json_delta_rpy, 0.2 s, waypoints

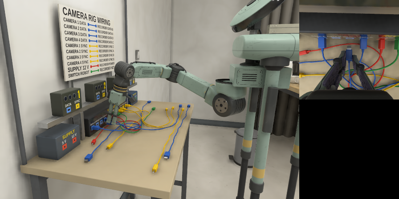R 753 117 53, 27 0 -96, 1 -100 0, 17. Base. Camera 336 999 381, 25 -94 -23, -97 -26 0

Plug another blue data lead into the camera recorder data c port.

{"arm": {"position": {"x": 2.1, "y": -1.1, "z": -1.5}, "rotation": {"roll": 0.2, "pitch": -0.6, "yaw": -1.0}, "grip": 0.00}}
